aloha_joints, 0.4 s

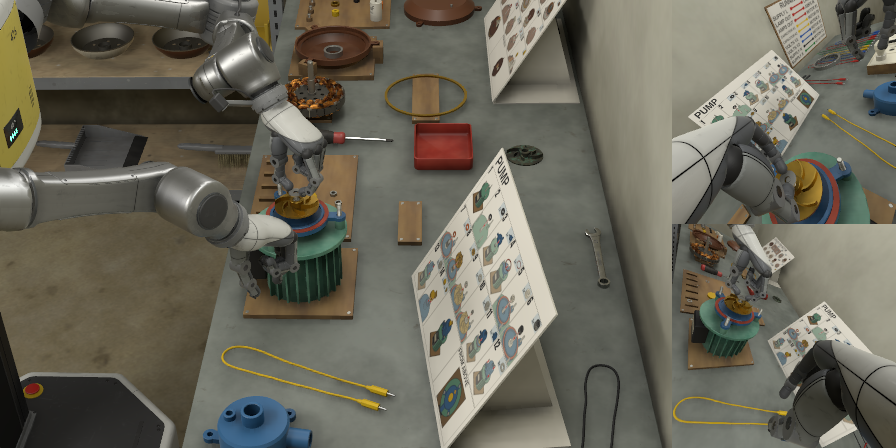R joints 94 91 -105 125 91 -30 7, 576 -326 225, 0 0 -100, 72 70 0, 13, tips 15 30 134, 16 71 135, 7 47 81, -11 43 72. L joints 63 35 -63 119 43 -75 64, 594 -45 192, -4 -12 -99, -86 50 -2, 5, tips 17 -36 123, 19 -66 124, 7 -48 71, -11 -45 63. Torso joints 723. Base. Camera 798 -1569 1246, -7 80 -59, 100 6 -4
[1.100, 0.617, -1.099, 2.069, 0.754, -1.310, 1.115, 0.05, 0.017, -0.036, 0.123, 0.019, -0.066, 0.124, 0.007, -0.048, 0.071, -0.011, -0.045, 0.063, 1.638, 1.590, -1.831, 2.177, 1.596, -0.522, 0.116, 0.13, 0.015, 0.030, 0.134, 0.016, 0.071, 0.135, 0.007, 0.047, 0.081, -0.011, 0.043, 0.072, 0.723, 0.000, 0.000, 0.000]

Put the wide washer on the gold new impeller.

[1.085, 0.614, -1.108, 2.064, 0.736, -1.300, 1.113, 0.00, 0.018, -0.041, 0.121, 0.019, -0.062, 0.122, 0.007, -0.048, 0.071, -0.011, -0.044, 0.064, 1.638, 1.590, -1.831, 2.177, 1.595, -0.523, 0.116, 0.12, 0.015, 0.030, 0.134, 0.016, 0.072, 0.135, 0.007, 0.047, 0.080, -0.011, 0.043, 0.072, 0.723, 0.000, 0.000, 0.000]
